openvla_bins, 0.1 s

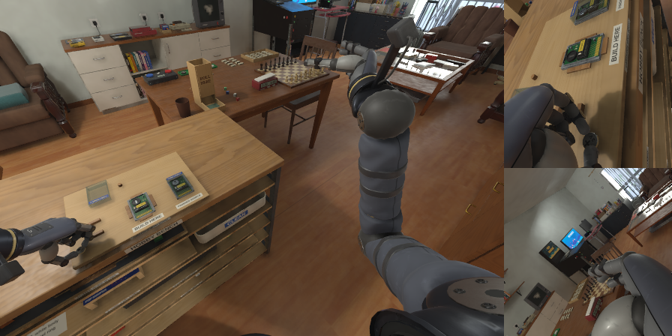R 169 -249 455, -59 -55 59, 80 -49 35, 96, tips 15 -12 123, 21 106 124, 4 106 125, -13 107 122, -28 104 102. L -426 205 516, 0 71 70, -35 66 -67, 6, tips 18 -31 107, 18 -61 108, 7 -44 68, -10 -40 60, -21 -40 55. Base. Camera 529, 0 -72 -70

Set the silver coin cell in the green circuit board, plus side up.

128 128 128 128 128 128 255 128 128 128 128 128 128 128 128 128 128 128 128 128 128 128 134 119 133 128 137 138 0 128 128 128 128 128 128 128 128 126 129 127 127 128 128 127 128 128 128
